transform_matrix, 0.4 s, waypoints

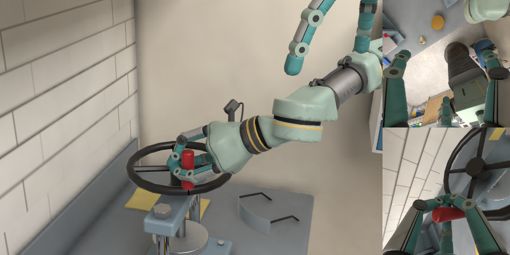R 729 -173 326, 86 -6 -50, -50 3 -86, 0, tips 0 -7 146, 8 -2 146, -1 2 144. L 451 0 588, 0 0 -100, 0 -100 0, 142, tips 0 82 147, 71 -41 147, -71 -41 147. Camera 482 548 724, 27 -88 -39, -96 -29 0
right matrix: -0.065 -0.503 0.862 0.729 -0.998 0.034 -0.055 -0.173 -0.001 -0.864 -0.504 0.326; gripper: 0.000; thumb: 0.000 -0.007 0.146; index: 0.008 -0.002 0.146; middle: -0.001 0.002 0.144
left matrix: 1.000 -0.003 0.000 0.451 -0.003 -1.000 0.000 0.000 0.000 0.000 -1.000 0.588; gripper: 0.142; thumb: 0.000 0.082 0.147; index: 0.071 -0.041 0.147; middle: -0.071 -0.041 0.147

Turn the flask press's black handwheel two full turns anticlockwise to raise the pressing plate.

right matrix: -0.296 -0.530 0.795 0.696 -0.955 0.166 -0.244 -0.272 -0.003 -0.831 -0.556 0.321; gripper: 0.051; thumb: 0.000 0.025 0.121; index: -0.033 -0.019 0.106; middle: 0.031 -0.018 0.108
left matrix: 1.000 0.000 -0.001 0.455 0.000 -1.000 0.000 0.001 -0.001 0.000 -1.000 0.586
